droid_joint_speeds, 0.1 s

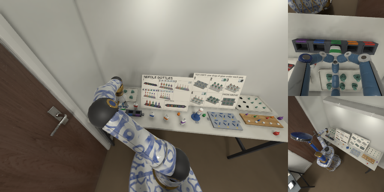R joints -62 51 -59 91 48 66 -54, 520 212 875, -1 1 -100, 71 71 0, 9, tips 0 -14 132, 11 5 132, -11 5 132. Torso joints 484. Base. Camera 18 135 1508, 67 -14 -73, -20 -98 0

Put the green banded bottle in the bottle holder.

[-0.01, 0.15, -0.01, 0.06, 0.18, -0.08, -0.12, 1.00, 0.000, 0.000, 0.000, 0.000, 0.000, 0.000, 0.000, 0.000, 0.000, 0.003, 0.000, 0.000, 0.00]
